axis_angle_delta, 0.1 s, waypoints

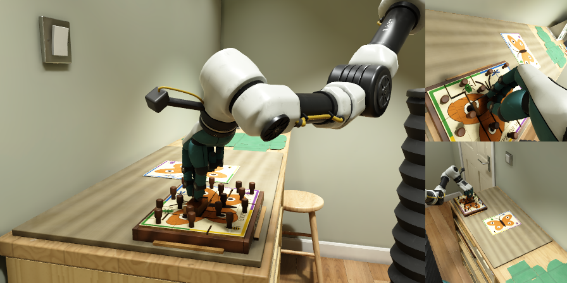R 526 -356 74, -1 -3 -100, -46 -89 3, 2, tips 16 37 124, 24 56 126, 6 52 125, -11 43 56, -22 42 51. Base. Camera 953 83 277, -71 -67 -19, -69 73 1

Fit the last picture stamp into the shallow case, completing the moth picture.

position: 0.0 0.0 -0.7; gripper: 0.0; thumb: 0.2 1.1 -0.3; index: -0.1 -0.8 -0.3; middle: 0.0 -0.4 -0.2; ring: 0.0 0.0 0.0; little: 0.0 0.0 0.0
base: 0.0 0.0 0.0
